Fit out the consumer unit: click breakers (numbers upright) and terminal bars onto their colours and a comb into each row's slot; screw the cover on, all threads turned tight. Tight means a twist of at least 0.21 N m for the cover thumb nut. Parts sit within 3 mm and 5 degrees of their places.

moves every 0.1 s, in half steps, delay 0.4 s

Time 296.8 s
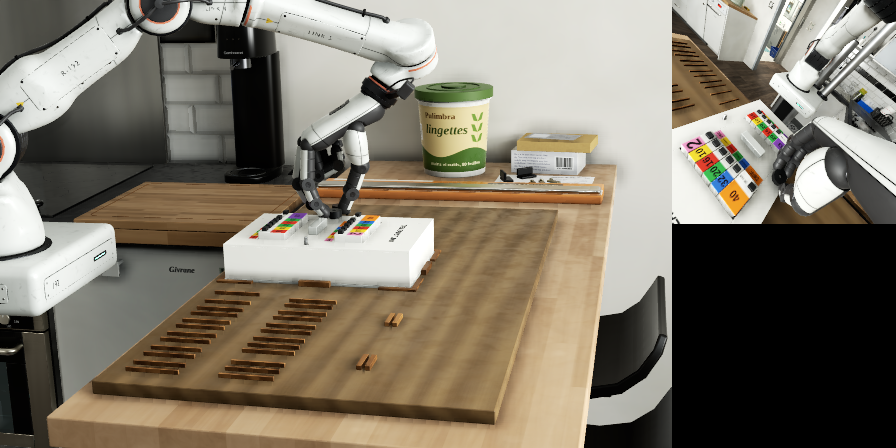C514 R495607709500600499400500501012t507551674i534584677m509584677r485561579l469559572e429520702

Ri498492497
Rt519517495i497490496
hold
Rt515512497i498492497m500495498
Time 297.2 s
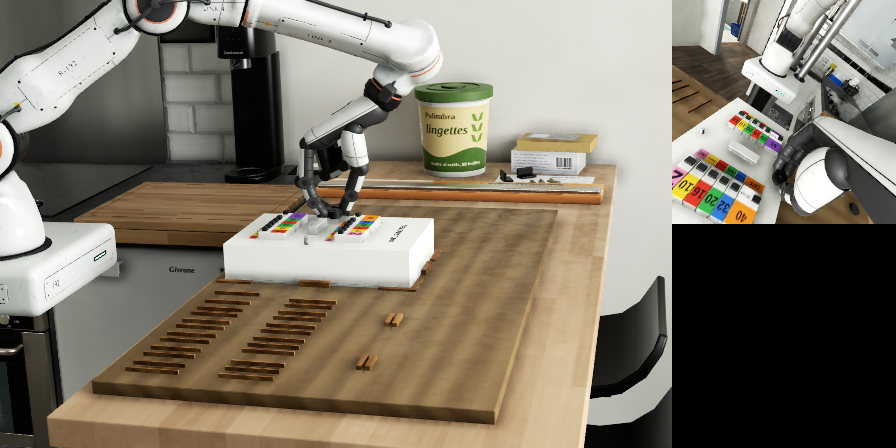C514 R495607709499600498405500531010t507553673i534584677m509585677r485561579l469559572e429520698

Rt505504499i500497499m500498499
Rt500499500i500501500m500501500
Ri500502500m500502500
R500500497t501498500i500503500m500502500
Rt502498500i500503500m500502500
Rt504491501i500506500m500506500r500499502l500499502
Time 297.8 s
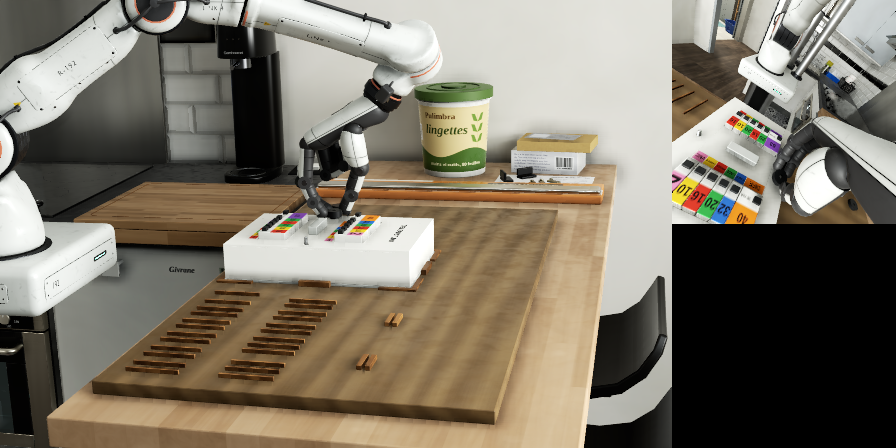C514 R495607709499600499405500532010t507553673i535584677m509584676r485561579l469559572e429519697

Rt511486503i499511501m500510501
Rt513488503i499512502m500511502r500497509l501497507
Rt514490503i499511502m500509502r500498506l501499505
R496502498503496500500t511493502i500503501l502497505
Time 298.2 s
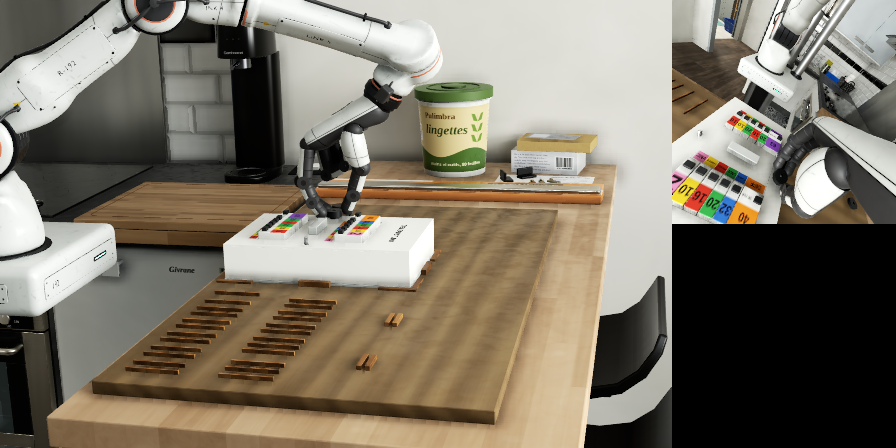C514 R495607709500600499406500533015t506551673i535587676m509587676r485561579l469559572e429519697

R497500500501470501500t508495501m501504501r500500503l501498504
R497498500500440500500t502500500m500501500r500499507l501499506
R497498503500414500500t497508499i500497499m500497499r500500505l500501503
R496498501500396500500t496515497i499494498m500493498r500501499l501502498
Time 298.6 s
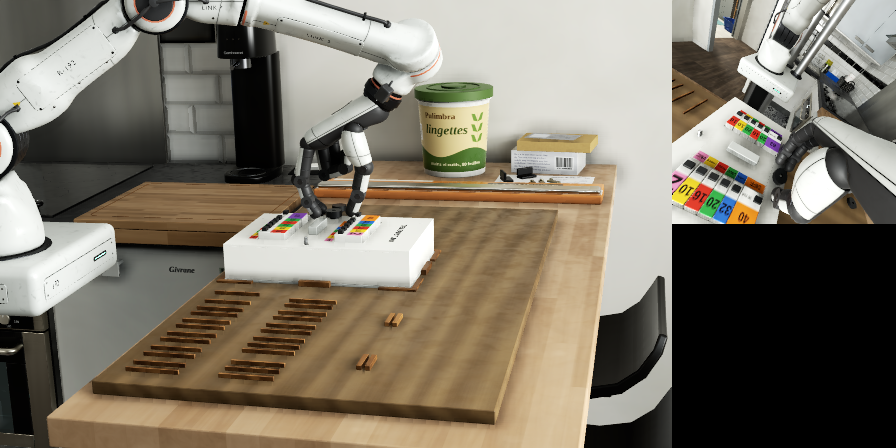C514 R496607709500600499406500533039t519538676i533599678m509597678r486558587l469556578e429519697

R496496501499388501500t499517496i499493498m500492498r500500496l501501496
R496496501497392500500r500500496
R496498501497406500500t500508498i500497500m500497499r500500496l501501497
R493500501499426501500i500498500m500498500r500501496l501501497
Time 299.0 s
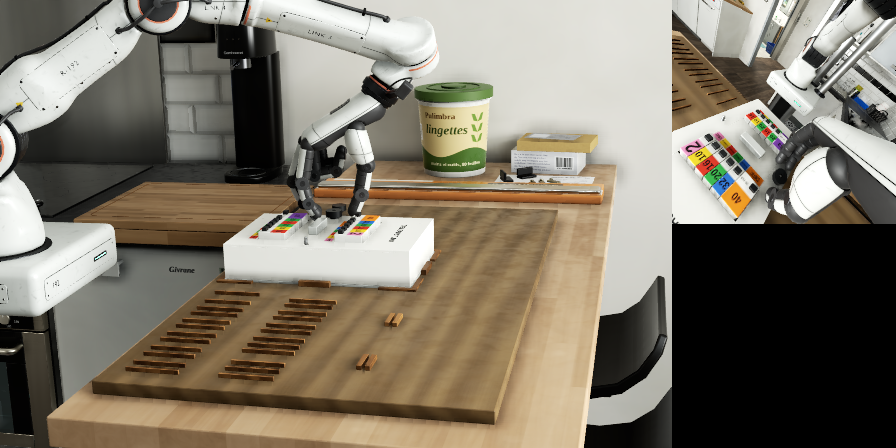C514 R495607709501600501400501493041t524537677i534599678m509600678r486557593l470555584e428520702

R493500501499458501500t498507499i500498500m500498500r500501496l501501497
R493498501499486501500i500498500m500498500r500501496l500501497
Rt496507498i500497500m500498500r500501496l500501497
Rt496508498i500497500m500497500r500501496l500501497
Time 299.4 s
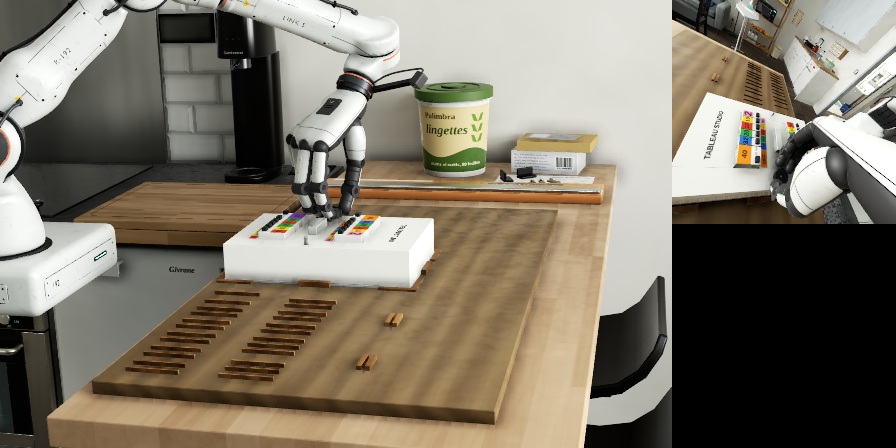C514 R495607709501600501440501420022t525549674i533592676m509592676r486558587l470557579e416508711

R492500500500500500500t497511497i500496499m500495499l500501497
Rt497515495i499495499m500493498r499502498
R493502498500502500500t497516494l500501499
R493502498501520501500t497518494i499494498m499492497r499502499
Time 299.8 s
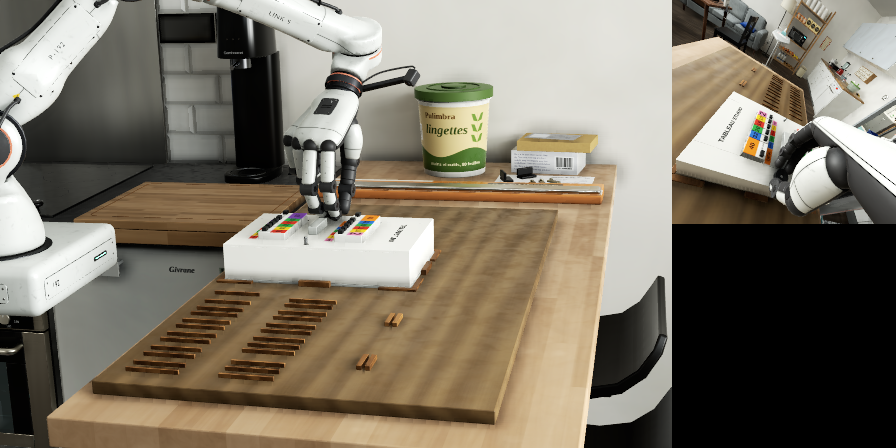C514 R495607709500600500450500413019t526550675i533590676m509590676r486559583l470558575e415507711

R493504498501538501500
R493504498501546501500
R492504500501548501500t500518494i499496499
R492504500501548501500
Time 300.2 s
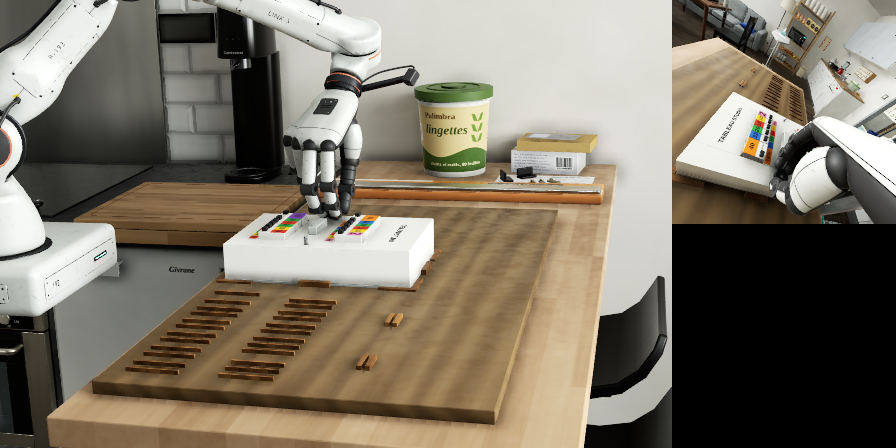C514 R495607709501600500450500414016t526551675i533588676m509589676r486560580l469559572e415507711

R492502500501544501500t503518494
R493502501501542501500
R492504500501540501500
R492504500501538501500t506519494m500490496
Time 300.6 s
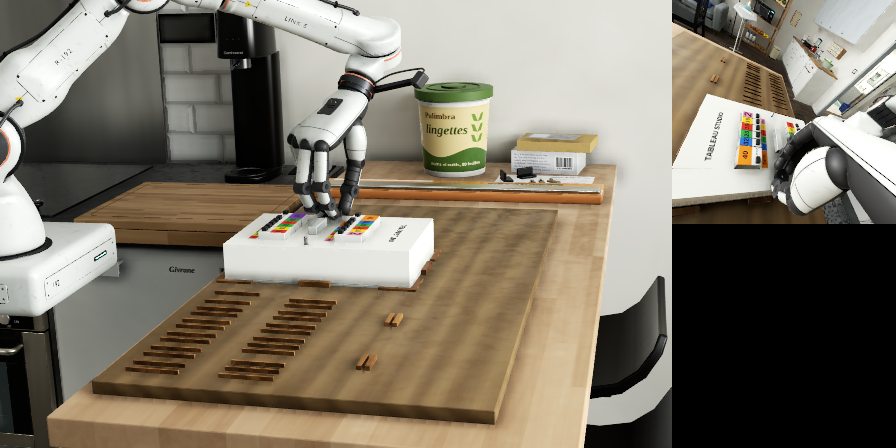C514 R496607709501600500425500434016t523550675i533586676m509590677r485561580l469560572e421513710

R493502501501536501500
R493502501503534500500t510519494
R493504501503530500500
R491502502501520501500
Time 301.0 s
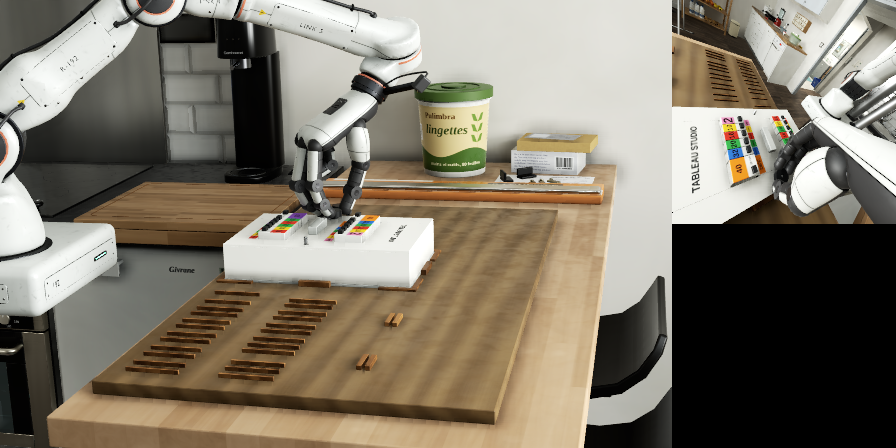C514 R496607709501600499409500460017t520550675i533586676m508590677r485561580l469560572e426517707

Rt512520493
hold
hold
R493502501503522500500t513520493
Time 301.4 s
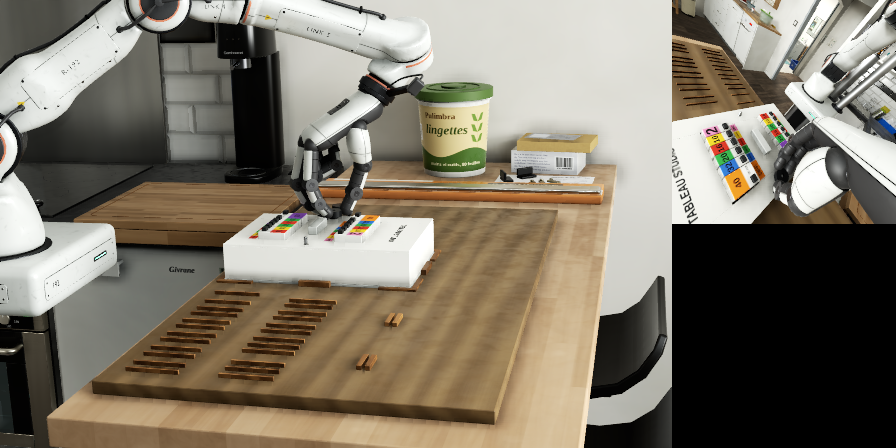C514 R496607708501600499402501482017t519550675i533586676m509590677r485561580l469560572e428520704

R493504501503542500500
R493504501501548501500t514520493i498496499
R494502503501546501500
R496500504503530500500t505518494i499497500m499489496
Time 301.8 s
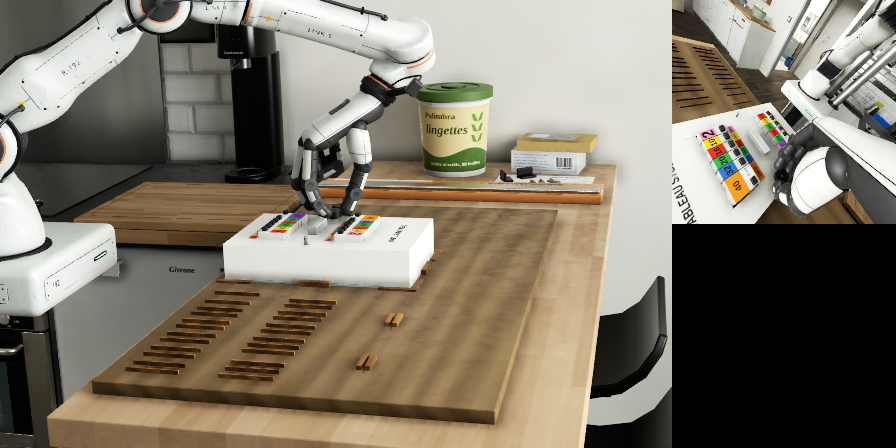C514 R496607708500600499401500485017t519550675i533586676m509590677r485561580l469560572e428520704

Rt500515495
Rt490508498i500498500m500491498
Rt490508497i500497499
R498500510501504499500t490509497m500490497
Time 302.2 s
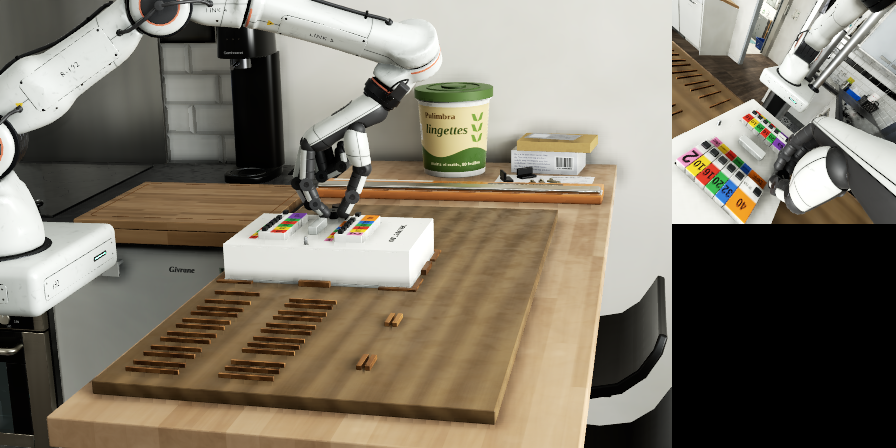C514 R495607707499600498402500518008t533558673i532583675m508590676r485561580l469560572e429521699

R498502510501520499500t491510497i499497499m500489497
R500502508501538499500
R500502508503546500500
R501502510504542499500
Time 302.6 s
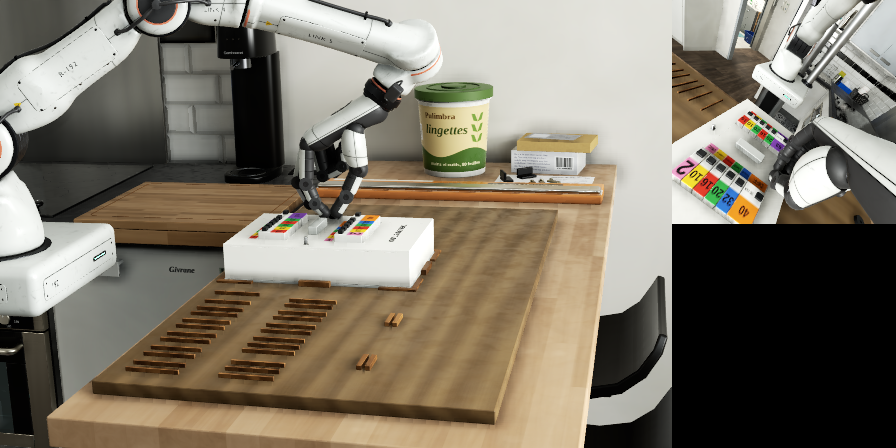C514 R495607707500600499402500520004t533561672i533582676m508590677r485561580l469560572e429520698

R502504511503528497500
hold
R504504513
hold
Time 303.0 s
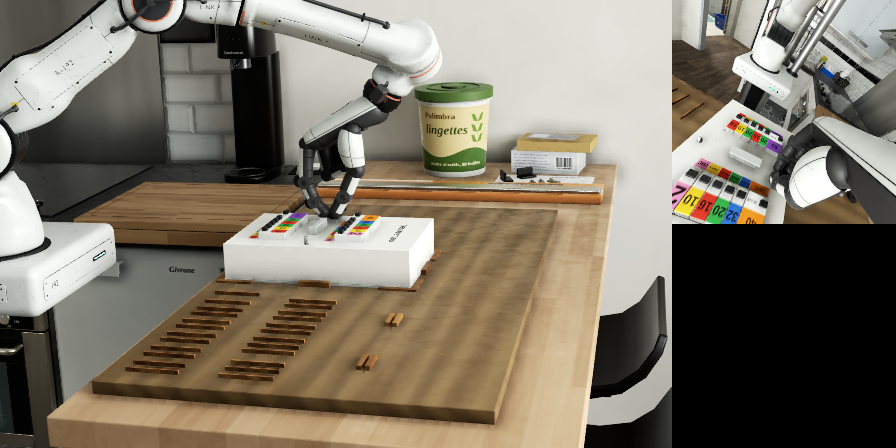C514 R495607707499600498409500542005t531559674i533581675m509591678r485561580l469560572e428519695

Rt495510496m499490496
Rt498503499i500499500m500496499
Rt500499500i500501500m500501500
Rt500499500i500501500
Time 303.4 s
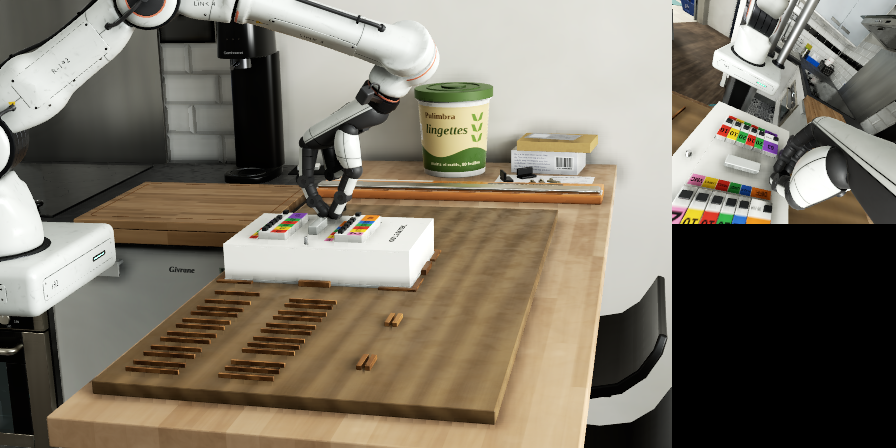C514 R495607707499600499415500552007t530558674i532581675m509592678r485561580l469560572e427517693

Rt499498500i500502500m500502500
Rt497498500i499501500m500502500
Rt495491501i499506500m500506500r500499502l500499502
Rt490483502i500511501m499508501r500500505l500500504
Rt487480502i500513502m499509501r500498505l500498505
Rt488483501i501512501r501496506l501497508
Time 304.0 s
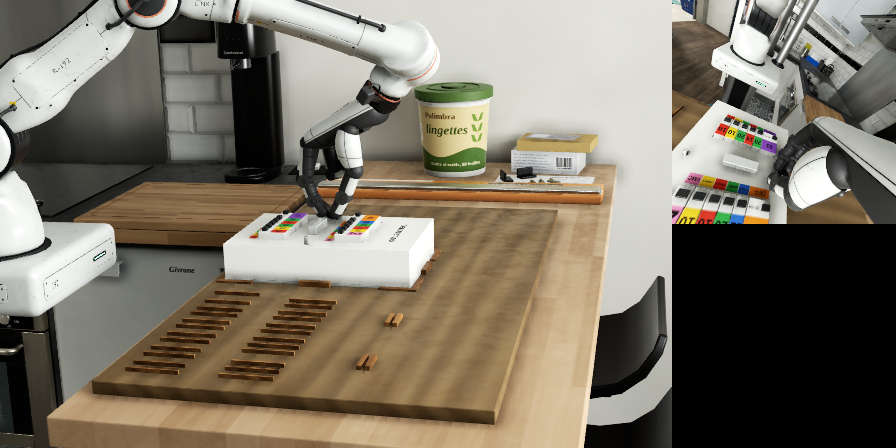C514 R495607708500600499415500553011t533556674i533584676m510593678r485561580l469560572e427517694

R497500500500494500500t490487501i501503501m500505501r500497506
R497498500500468500500t498498501i501497501m500497501r500499508l502498507
R499496501501440499500t502503500i500496500m500496500
R497498503500420500500t504506500i500497500m500495500
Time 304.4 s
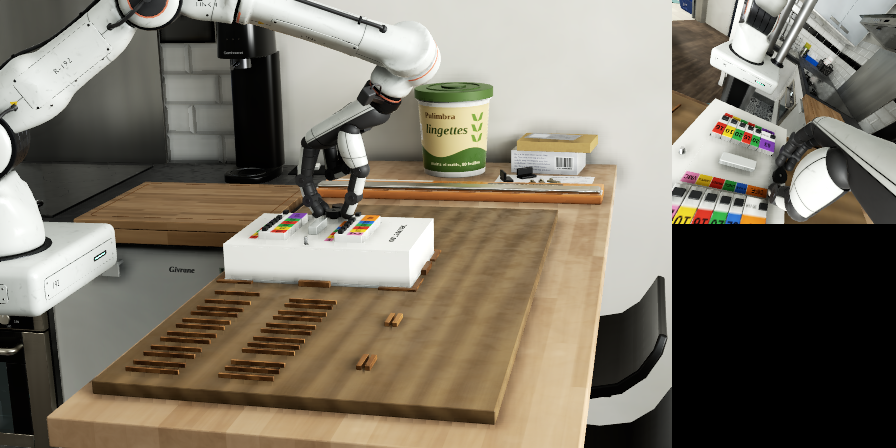C514 R496607709500600500415500553038t523539676i533597678m509600677r486559585l468558577e427517694

R497498503499410501500t503505499i500497499m500499499
R496498504499400501500t502509498i499495499m500497498r500500498l500501497
R496498501499392501500t501501500i500499500m500498500r500500501l500500499
R496498501499386501500t500502500i500499500m500498500r500500499l500500499
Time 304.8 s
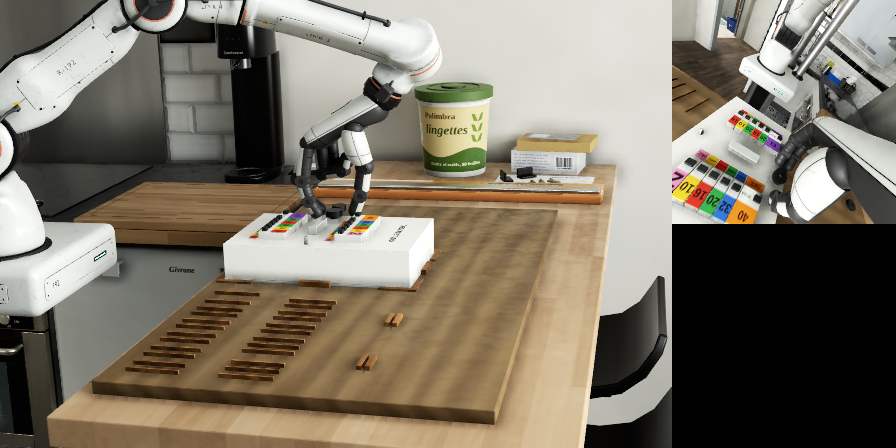C514 R496607709501600500403501524041t519535677i534596678m509598678r486557593l470555585e428519697

R496496501497386500500t500506499i500497499m500496499r500501497l500500497
R494496500497388500500t500498501i500502501m500500501r500500501l500500501
R494496500497388500500i500503501m500501501
R494496500497394500500
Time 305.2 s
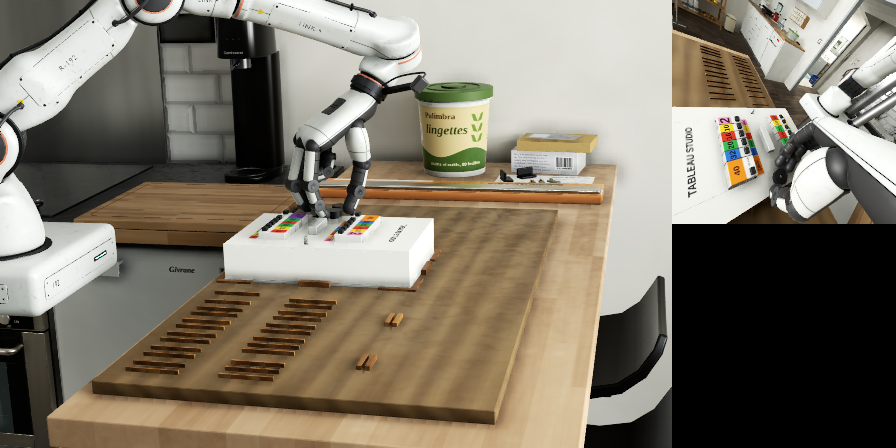C514 R495607709500600501420501440033t522540676i534593678m509595677r486557593l470555584e422514709

R494496500500400500500
R494496500500404500500t500499500
R496496498499406499500
R496496498500406497500
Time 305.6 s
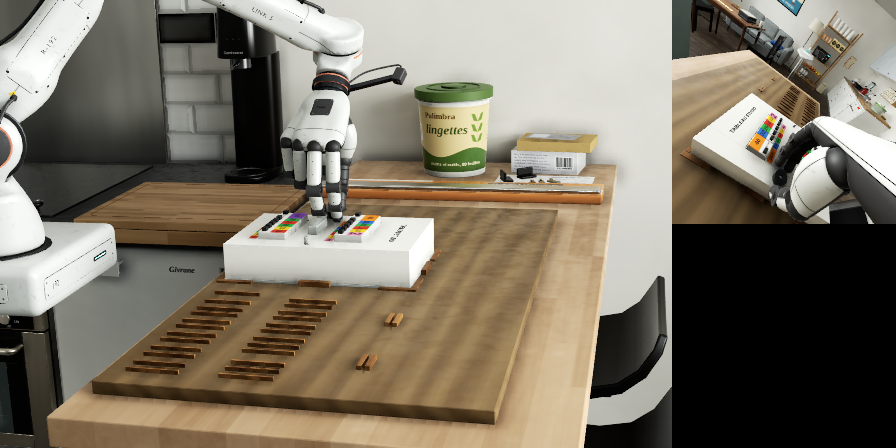C514 R495607709500600501481501402034t521539677i533594678m509595678r486557594l469555584e409502711

R496496498501406499500
R494496497501410499500
R494496497501422499500
R497498500501432499500
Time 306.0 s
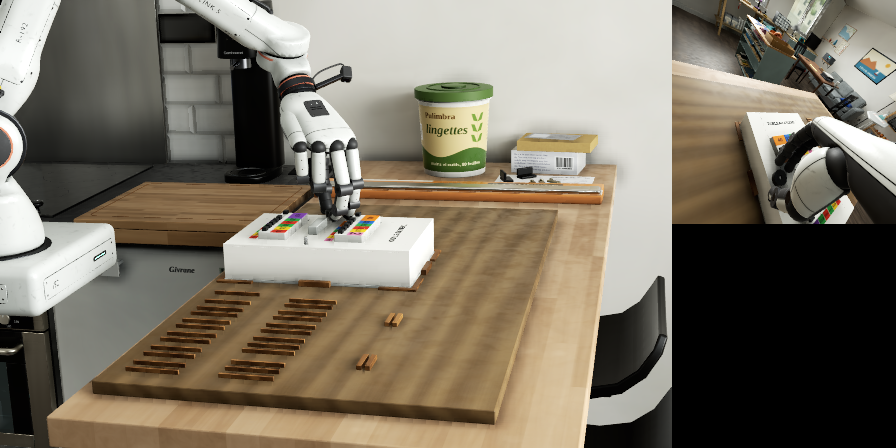C514 R494607708499600500559500419036t521538677i534595678m509595678r486557594l469555585e388489703

R500500500501446499500m501503501
R500500497503456500500
R499496496504466499500
R499498496501472499500
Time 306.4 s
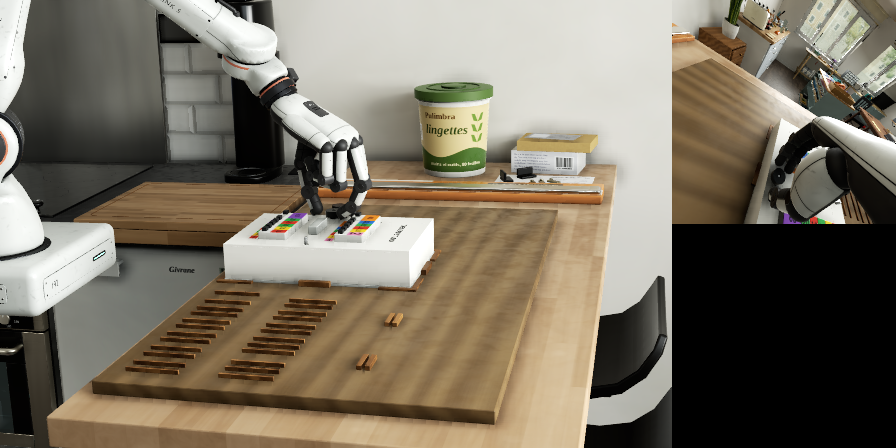C514 R494606708499600499592500462035t521538677i534595678m508593677r486557594l469555585e379486698

R497498497501474499500
R499498499501476499500
R499496496501478499500
R497498497500478500500t500505500i500495500m500495500
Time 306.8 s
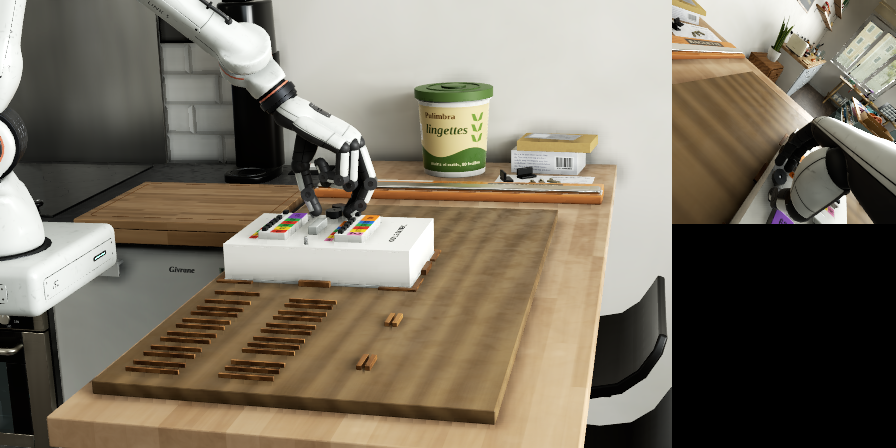C514 R494607708499600500600501495036t521538677i533595678m509595678r486557594l469555585e376485694

R499500499500476500500i500494500
R499502499501476501500t500505500i500494500m500495500
R500500497503482500500t500504500i500494500m500495500
Rt500504500i500494500m500495500
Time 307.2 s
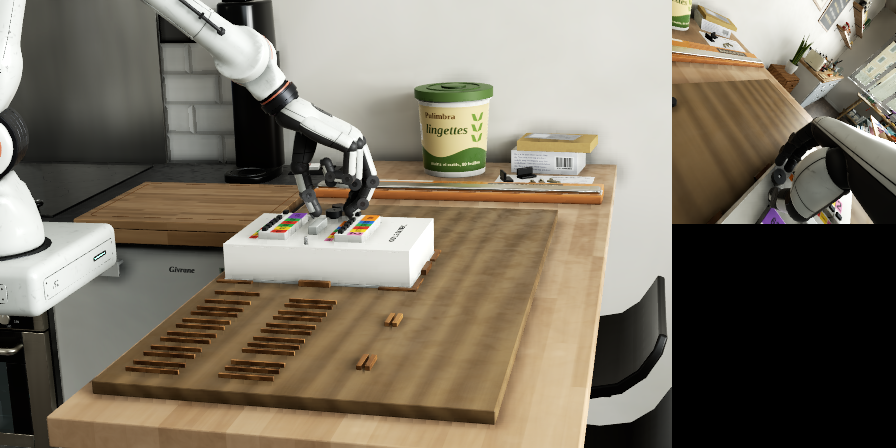C514 R494607708500600500599500511036t521538677i534595678m509595678r486557594l469555585e377485694

R497500500500498500500t500504500i500499500m500494500
Rt499500500i500500499m500494500
Rt500499500m500494500
Rt500505499i500495499m500498499
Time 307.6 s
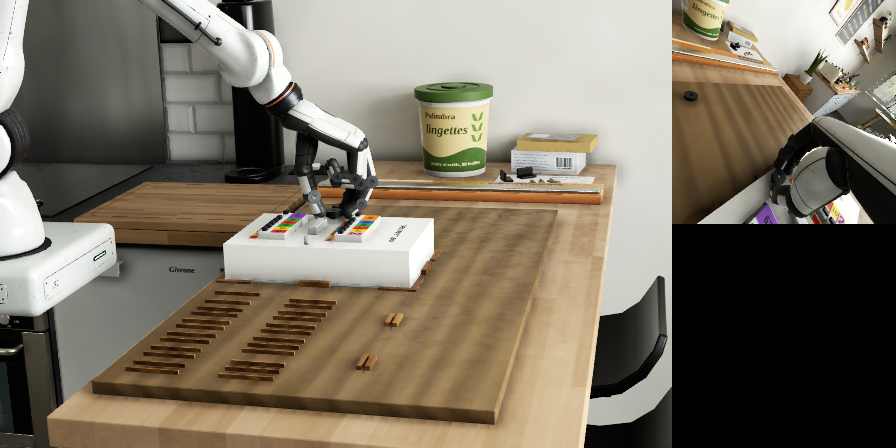C514 R495607708500600500597500526023t522544677i534588679m509588678r486557594l469555585e378485693

R496500498500506500500t501513496i499491498m499496497r500500497l501500497
R496500498500516500500t502522493i498488497m499493495r500500496l501501496
R496498498500522500500t503525492i497486496m499489495r500500496
R497498500500524500500r500500496l501501496
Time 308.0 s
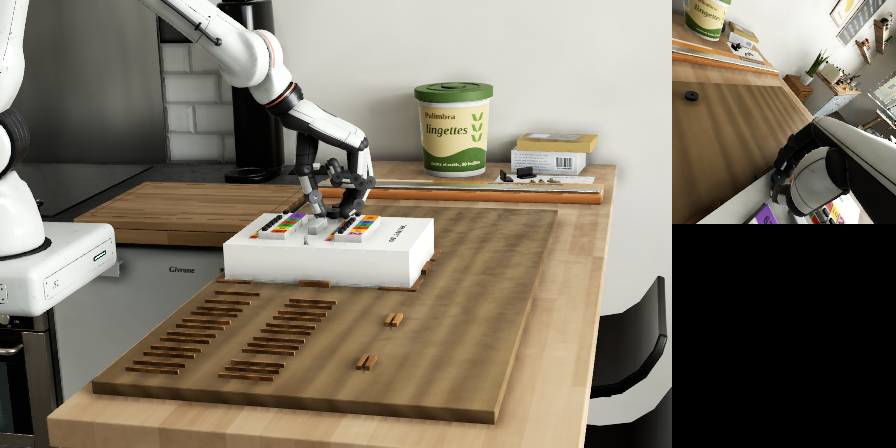C514 R495607708500600500597500526020t521544677i534588678m509584679r486557594l469555585e378486692

R497498500500524500500t505523493r500500496
R497498500500522500500r500500496l501501497
R497498497500522500500t507523493r500501496l500501497
R496498498500526500500
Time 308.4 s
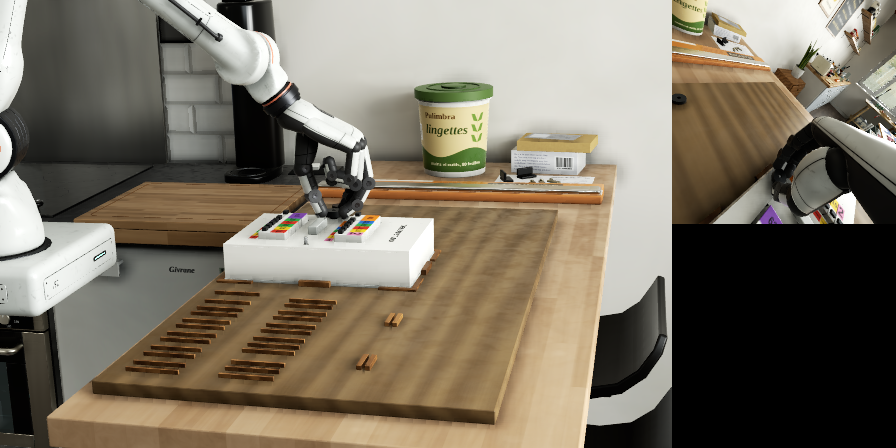C514 R494607708500600500599500514016t519547676i534586678m509584678r486557590l470556581e377485693

R497498500499528501500t509523493r500501496l500501497
R497498497499532501500
R497498497500534500500t512523493m499487494r499501497l500501497
R496500498500542500500
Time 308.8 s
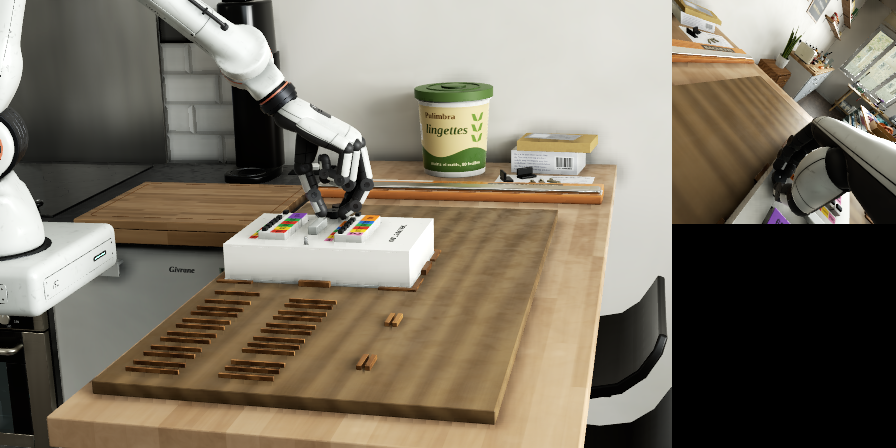C514 R494607708500600501600500496016t517548676i534585678m509585678r486558585l470558577e376485694

R497498500499550501500t514523493r499502498l500501498
R499500501497564500500
R500500503497578500500t516522493i497487495m500491496r500502499
R500500503499586501500t518522493r500502499
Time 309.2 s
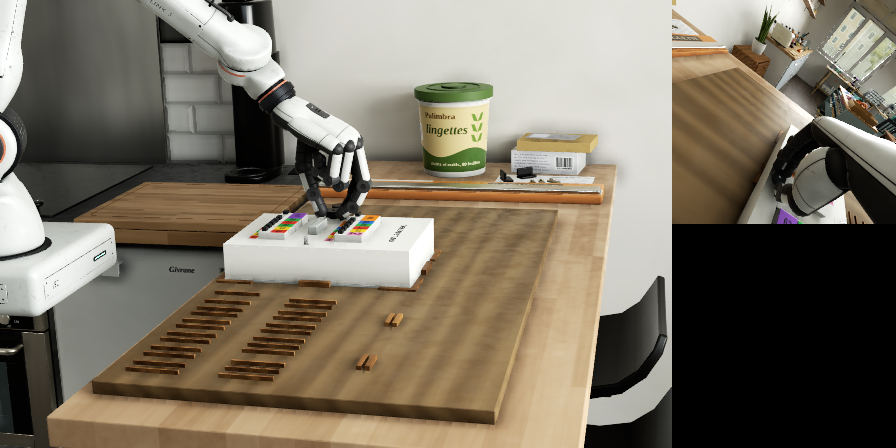C514 R494607708500600501596500473015t515548676i534585678m508584678r486558581l469559573e377485695

R500502503499582501500t520523493
R500502503499578501500t523523493m500490496
R503502506500576500500
R505502506501574501500i496485495m500497499
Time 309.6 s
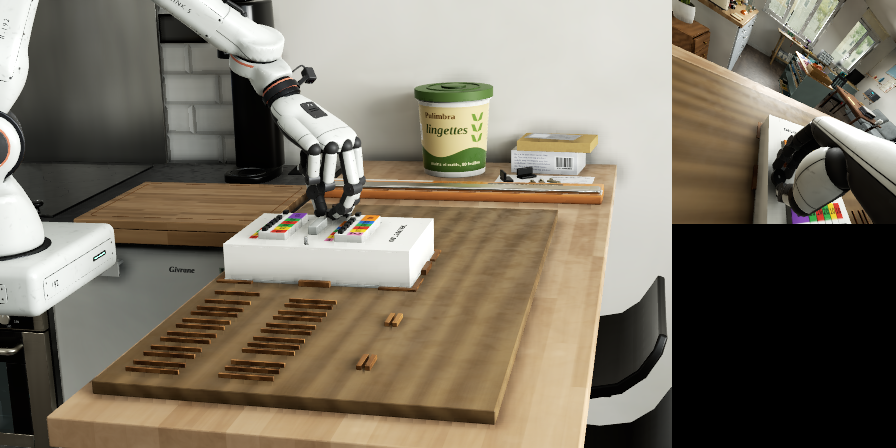C514 R494607708501600501571500429013t511549675i535584678m508582677r486560580l469560572e382487700

R506502503500574503500
R506502503500574503500
R504504502501576501500i496486495m500493497
R507502502503570500500t512519494i498488496
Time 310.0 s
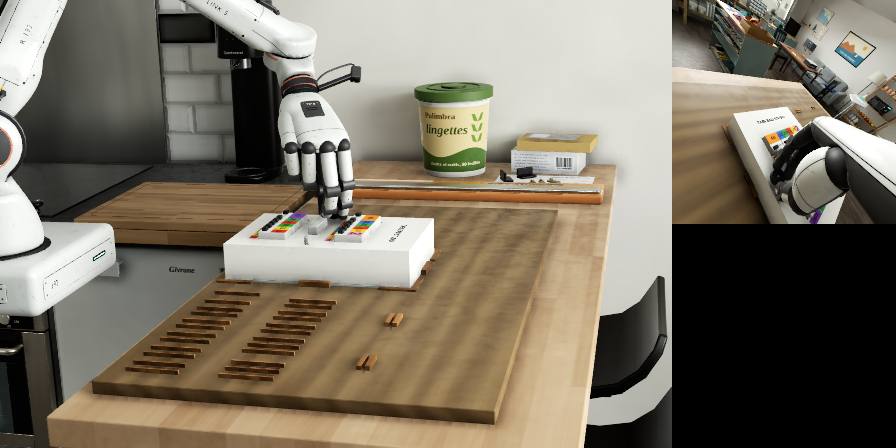C514 R493607708502600500520499402011t513550675i535585678m509579676r486561579l469560572e395493707

R510502499503566500500
R510502499503562500500
R509502498503558500500t515517496i497486496m500494498
R507502499504556502500
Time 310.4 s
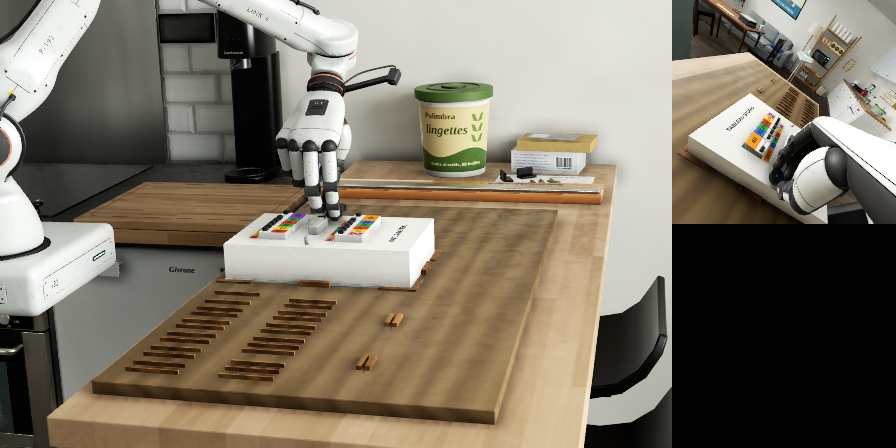C514 R493607709501600499466499406006t511553674i534585678m508576675r486561579l469560572e408502711

R506502497506552500500
R506502497504548499500
R507502499504546499500
R507502496504542499500
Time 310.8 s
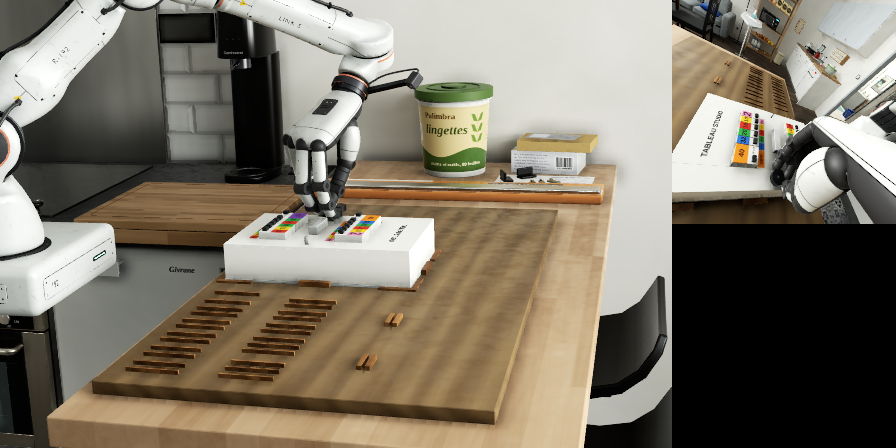C514 R494607709500600498428499430002t504558672i535583678m509579676r486561579l469560572e419511711

R509502495504538499500
R507502493503534497500
R506502495503532497500t518511498i497486496m499489496
R506502495504522499500
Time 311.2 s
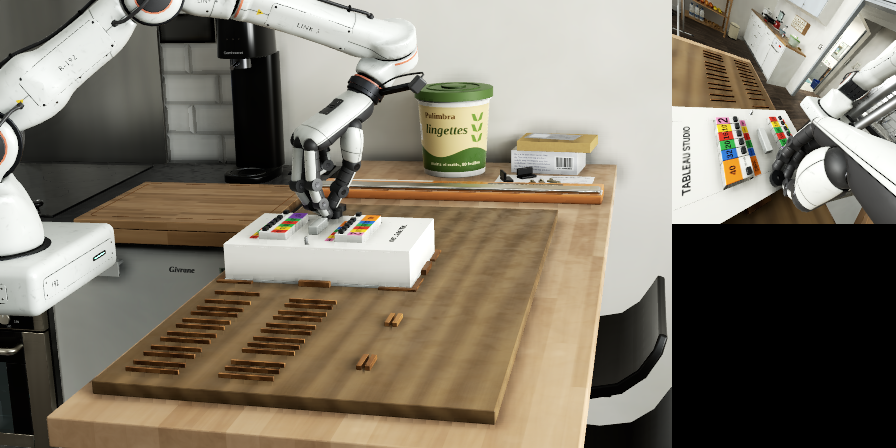C514 R494607710500600498408499460000t505562671i535582678m509580677r486561579l469560572e425517708

hold
R506504495501502499500
hold
hold
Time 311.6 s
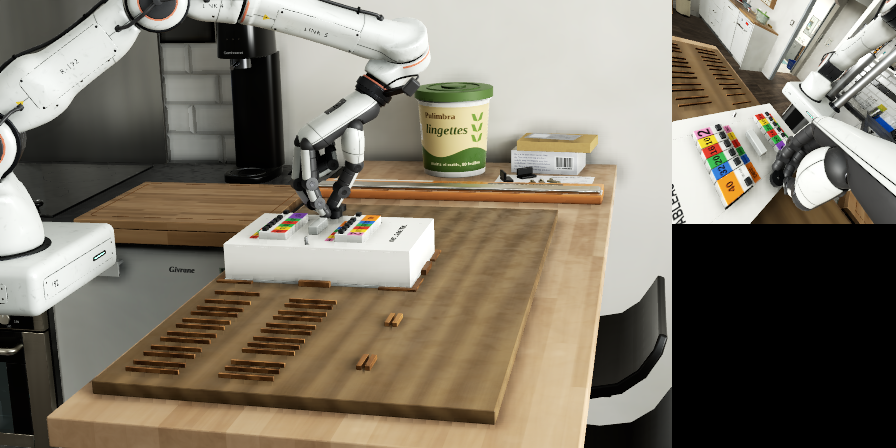C514 R494607710500600499401500484000t505564671i535581678m509580677r486561579l469560572e428519705

R506504495501518499500
R507504493501538499500
R507504493501546499500
R505504493501542499500
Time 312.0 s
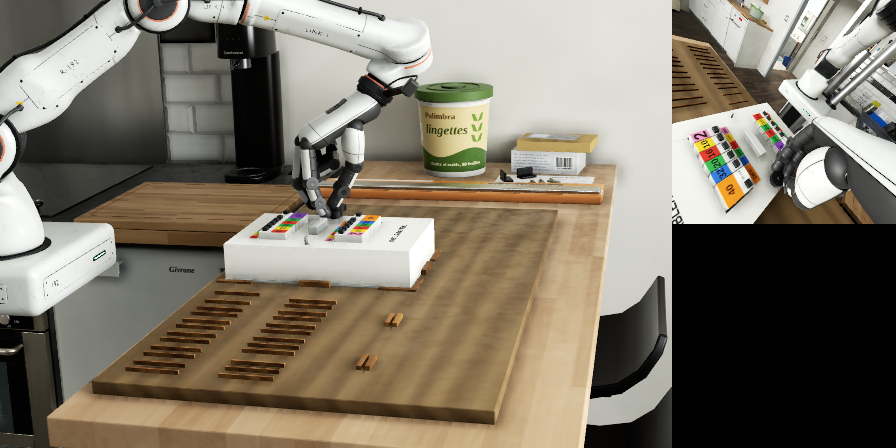C514 R494607710500600499401499486000t505564671i536581679m509580677r486561579l469560572e428520704

R505506493501526499500
hold
hold
R506506495501520499500
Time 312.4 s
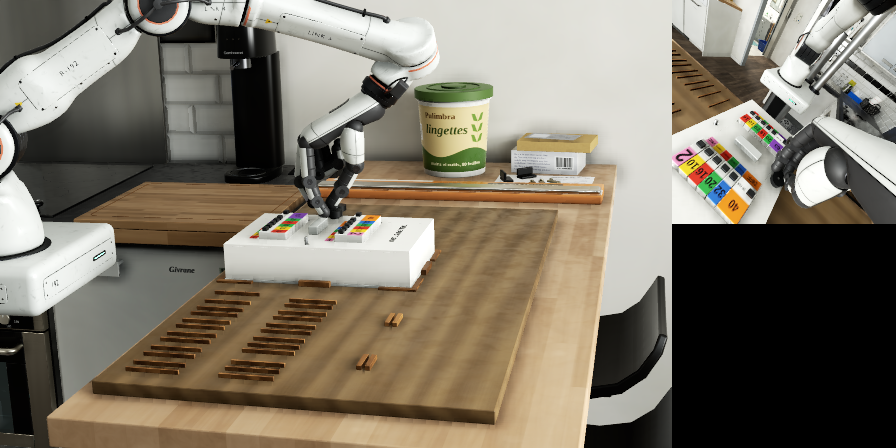C514 R495607709499600499401499513000t507571668i536580678m509580678r486561579l469560572e429520701

R506506495501540499500
R506506495500546497500
R506504492502544496500
R508504490502528496500t516502502i496487496m498486494
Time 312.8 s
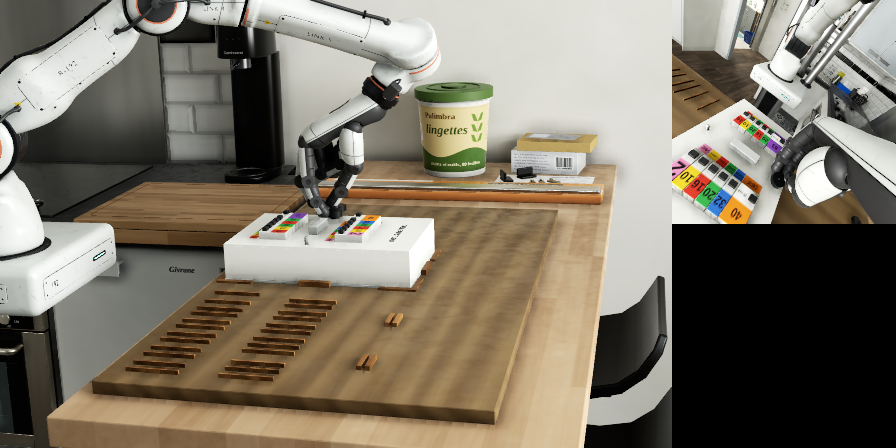C514 R494607709499600499403499526000t506572668i536580678m509580678r486561579l469560572e429520698

hold
hold
R506506492501500499500t516502501i496487495m499483493
hold
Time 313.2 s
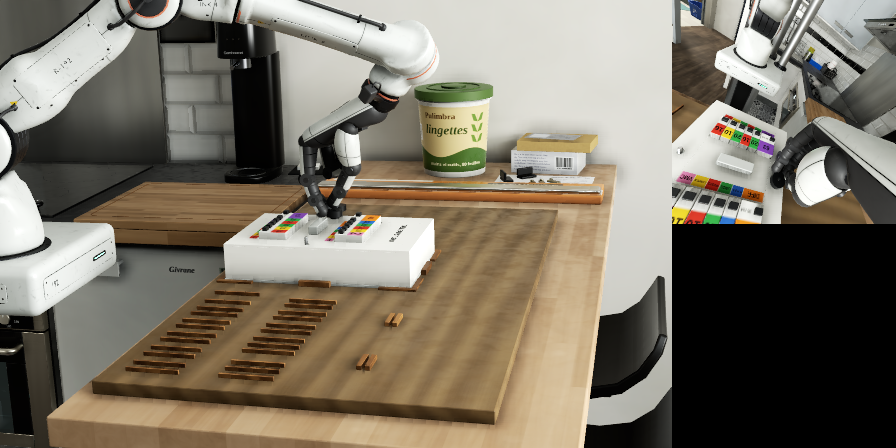C514 R494607710499600499414499551000t507574667i535579678m510582679r486561579l469560572e427518695

hold
Rt513502501
Rt513493504i498493497m498490495r500499502l501499502
Rt511477507i500507499m499503497r500498505l501497507
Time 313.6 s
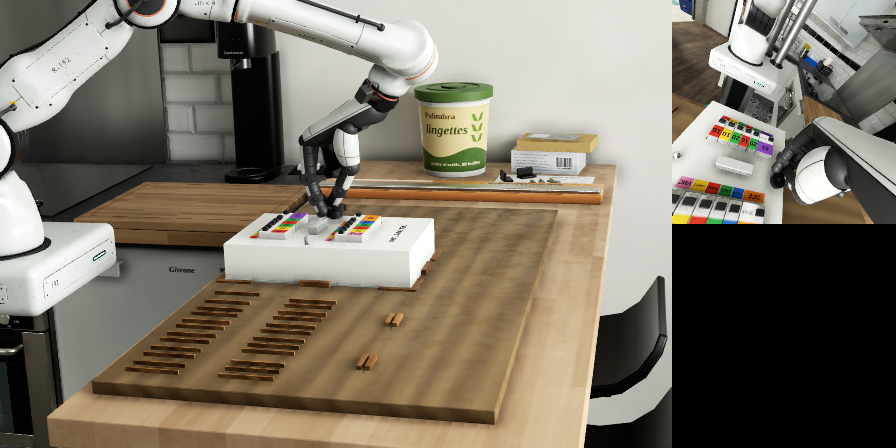C514 R494606710499600500415499553000t507575667i534579679m510583680r486561579l469560572e427517694

Rt510466509i500513500m499512498r500495510l502496509
Rt511462510i500517500m500511498r500497511l501498509
Rt512456511i500512500l500499506
Rt513452511i500505500m500503500r500501504
Rt516448511i499500500r500500502l500500502
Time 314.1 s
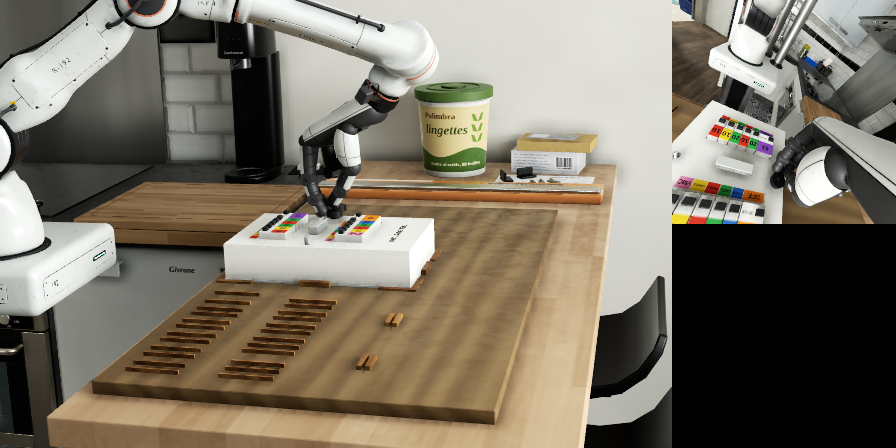C514 R495607710499600500415499553000t508574666i534582678m509585679r486559583l469557576e427517694

Rt516444510i500499500
Rt519440510i500499500
R511508474497496497500t522439509
R514504471497470497500t526440509
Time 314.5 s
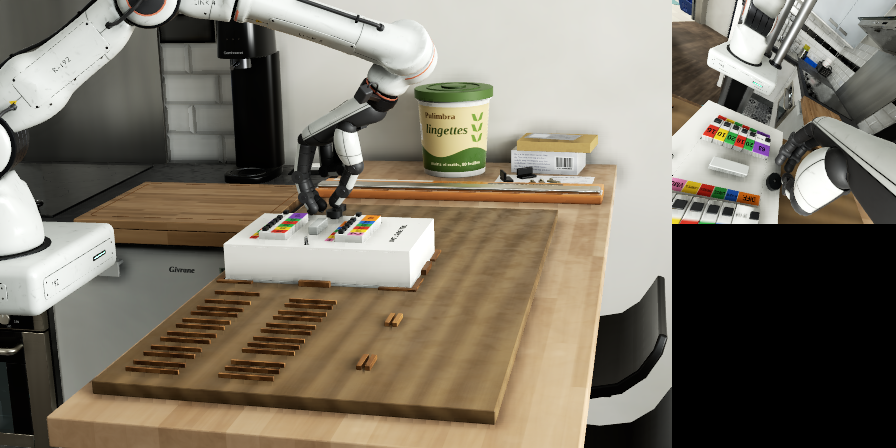C514 R494606712499600500415499552010t512565667i534596678m509595678r486557593l469555584e427517695

R516502470497440497500t526441508
R517504471497422497500t526442507
R511506482500412500500t520466501
R498502504499402501500t496517500
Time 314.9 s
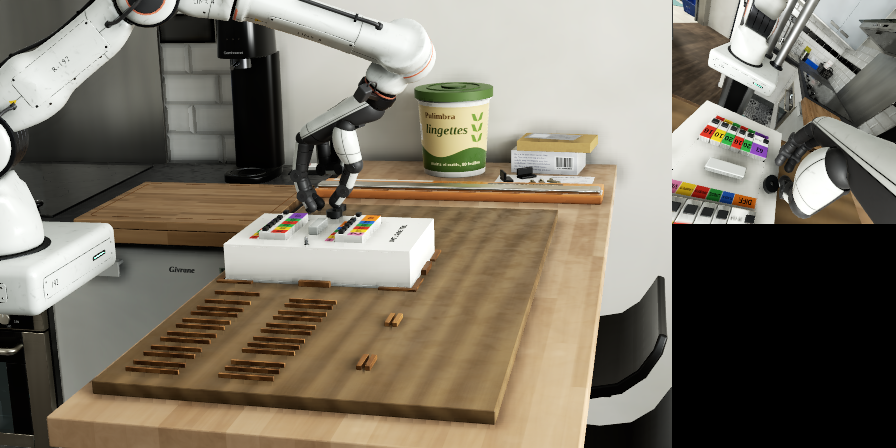C514 R493606713499600501412498548015t514559669i534595678m509595678r486557594l469556585e426516695

R494498508497392500500t486530500
R494498505499386501500t485529500
R496496504499386501500t489517499
R496496501499396501500
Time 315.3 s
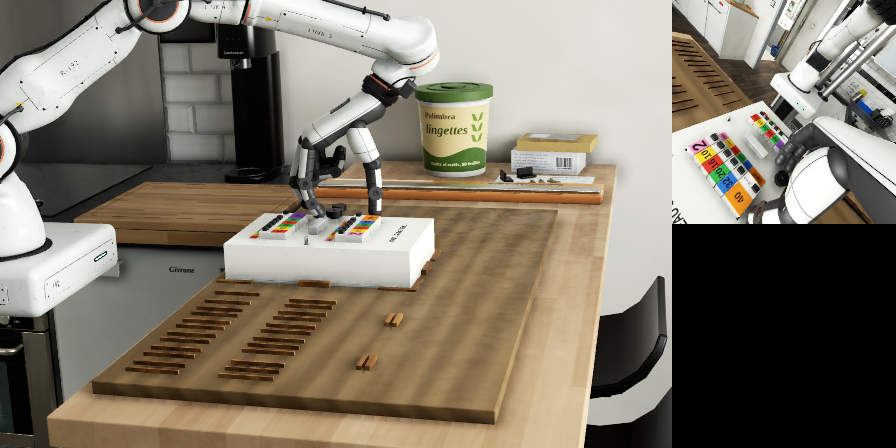C514 R496606707500600501401501489071t540503677i534595678m509595678r486557594l469556585e428520701

R494496503499414501500
R494498503500444500500
R497498503500474500500
hold
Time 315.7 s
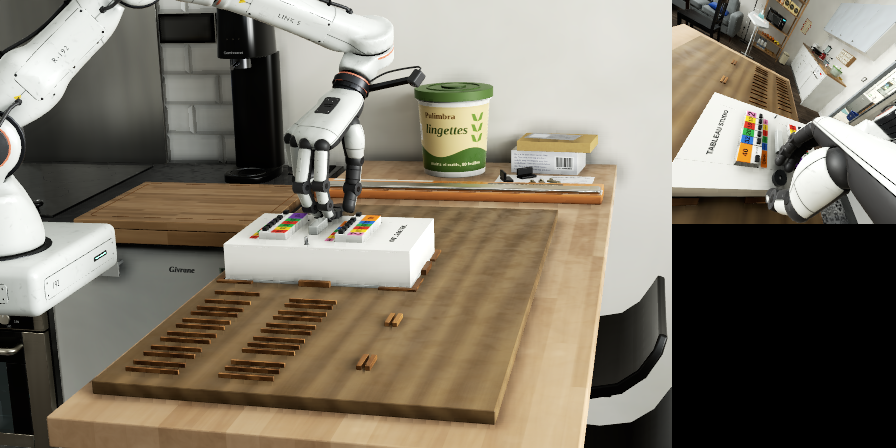C514 R495606709500600500450500413038t522537677i534595678m509595678r486557594l469556585e414506711

R497500500
hold
R496504498
R497510500
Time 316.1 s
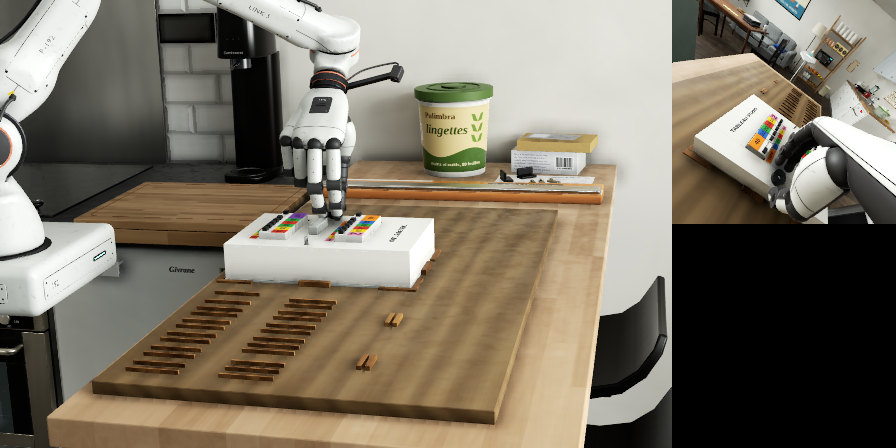C514 R495606709500600500475500403037t522537677i534595678m509595678r486557594l469556585e408502711

R497510500
hold
hold
R497500500
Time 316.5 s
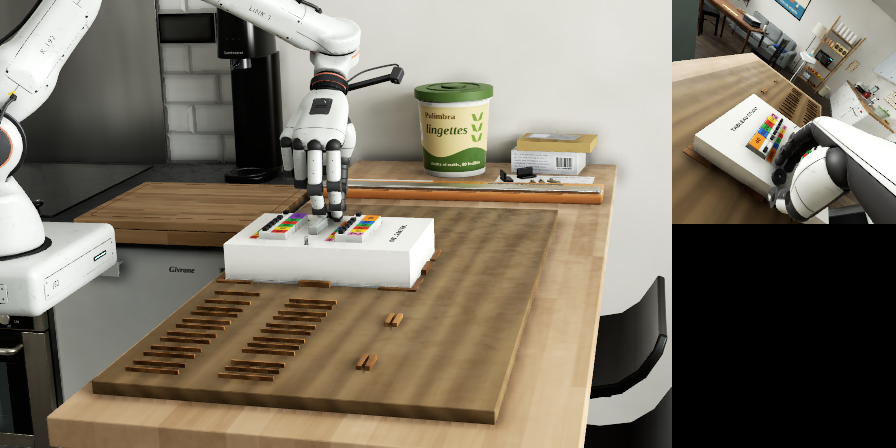C514 R494607709500600500474500403037t522537677i534595678m509595678r486557594l469556585e409502711

R497494500
hold
R497494497
hold
hold
